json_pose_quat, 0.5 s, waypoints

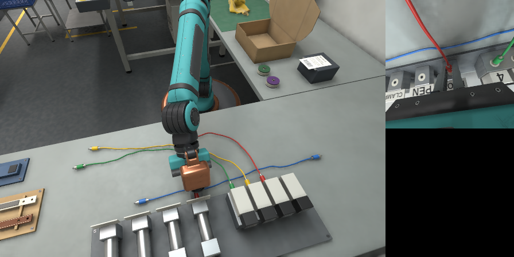R 837 17 50, 63 21 -75, -31 95 0, 13. Camera 1036 35 625, -60 -6 -80, -7 100 -3
{"arm": {"position": [0.837, 0.017, 0.050], "rotation": [0.350, -0.148, 0.923, 0.055], "gripper": 0.013}}

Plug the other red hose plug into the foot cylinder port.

{"arm": {"position": [0.840, 0.018, 0.050], "rotation": [0.357, -0.147, 0.921, 0.055], "gripper": 0.000}}
